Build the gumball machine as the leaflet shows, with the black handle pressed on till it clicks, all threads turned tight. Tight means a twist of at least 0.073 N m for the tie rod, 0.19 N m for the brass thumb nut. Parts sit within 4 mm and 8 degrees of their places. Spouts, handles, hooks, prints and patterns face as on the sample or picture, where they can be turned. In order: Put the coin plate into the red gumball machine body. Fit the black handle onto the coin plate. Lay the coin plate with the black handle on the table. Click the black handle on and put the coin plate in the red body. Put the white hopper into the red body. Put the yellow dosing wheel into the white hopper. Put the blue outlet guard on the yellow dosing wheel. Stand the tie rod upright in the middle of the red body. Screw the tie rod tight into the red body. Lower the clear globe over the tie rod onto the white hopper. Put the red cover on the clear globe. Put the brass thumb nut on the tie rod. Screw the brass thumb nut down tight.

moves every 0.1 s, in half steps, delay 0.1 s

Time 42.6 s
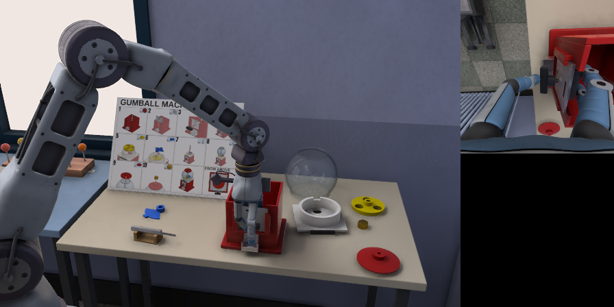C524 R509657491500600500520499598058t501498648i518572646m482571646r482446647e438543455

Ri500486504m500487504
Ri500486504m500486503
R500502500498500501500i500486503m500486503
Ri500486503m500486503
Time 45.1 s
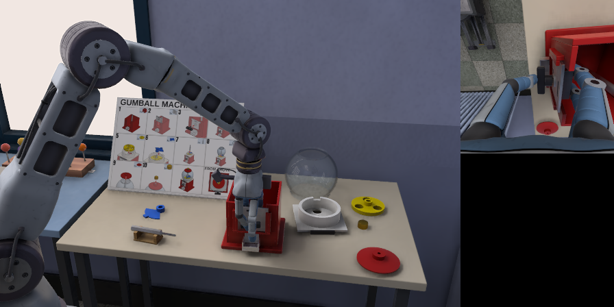C524 R510657493500600500520500598048t500494649i518558650m482560650r482446647e439544456

Ri500500498m500499498
R499502498i500492500m500491500
hold
Rt501504499i500490501
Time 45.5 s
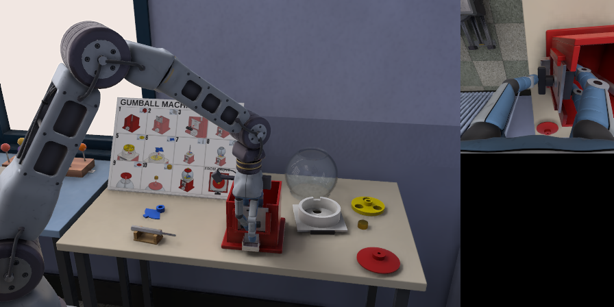C524 R510657493500600499520501598048t500495649i518560649m482561648r482446647e439544456

hold
hold
Ri500491501
hold
hold
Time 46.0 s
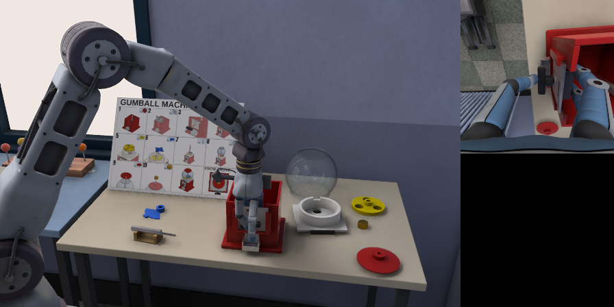C524 R510657493500600499520501598048t500495649i518560649m482561648r482446647e439544456

R501502502
R501504504498500501500
R500506504
R500508504498500501500
R500508504498500501500
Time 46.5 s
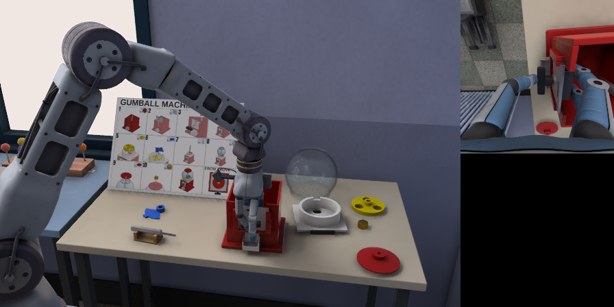C524 R510657494500600498520502598048t500494649i518559649m482560648r482446647e439544457

R500508504
R500506504
R501506504
hold
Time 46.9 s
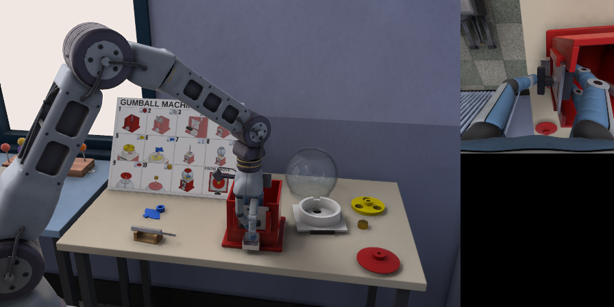C524 R510657495500600498520502598049t500494649i518559649m482560648r482446647e440544458

hold
hold
hold
Rr500502500
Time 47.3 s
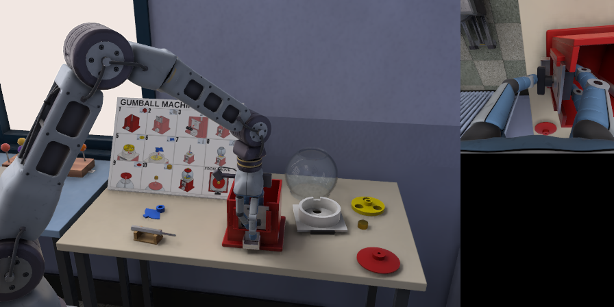C524 R510657495500600498520502598049t501494649i518559648m482561648r482446647e440545458

Rr500520500
Rr500517501
Rr500519499
Rr500519497
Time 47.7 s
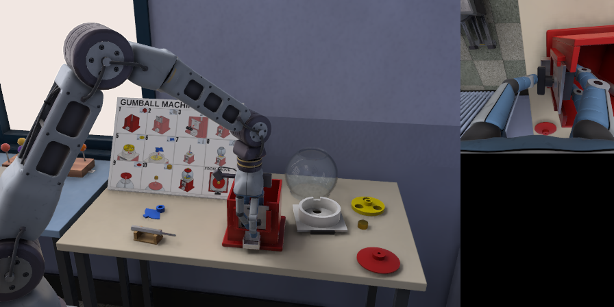C524 R510657495500600498520502598049t501494649i518559648m482561648r482461647e440545458

Rr500519497
Rr500518495
Rr500518494
Rr500517493
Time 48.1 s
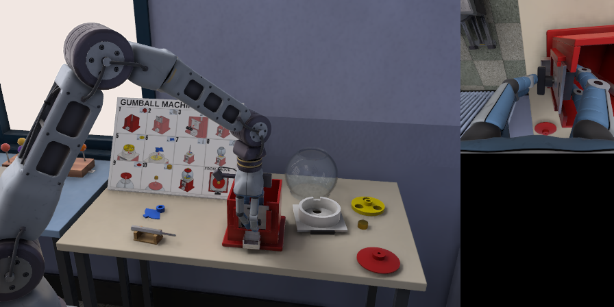C524 R510657495500600498520502598049t501495649i518560648m482561648r482480644e440545458

R499506496r500516492
Rr500516491
Rr500515490
Rt501503499r500514490
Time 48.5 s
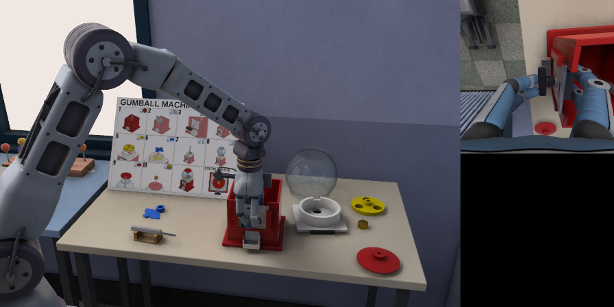C524 R510657495500600498520502598048t501496649i518560648m482562648r482497636e440545458

Rt500499500i500504501m500503501r500500501
Rt500499500i500507500m500507500r500488504
Ri500507499m500507499r500487505
Ri500509498m500509498r500487504
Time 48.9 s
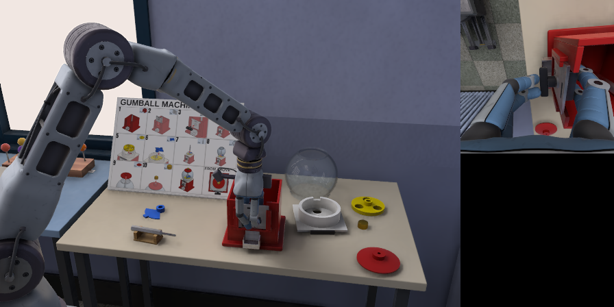C524 R510658495500600498520502598054t501496648i518566648m482567648r482494637e440545458

Ri500509498m500509498r500486503
Ri500509497m500508497r500483504
Ri500510496m500508497r500487504
Rr500493504
